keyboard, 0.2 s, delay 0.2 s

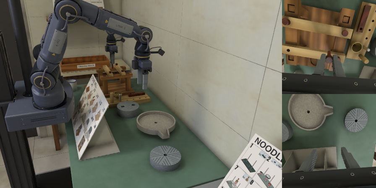R 8 403 1017, 0 100 0, 34 0 -94, 59. L -198 478 1629, 0 100 0, 42 0 -91, 16. Base. Camera 726, 0 41 91, 100 -1 0

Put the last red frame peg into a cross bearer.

L> a25 r5 w38 q3 x16
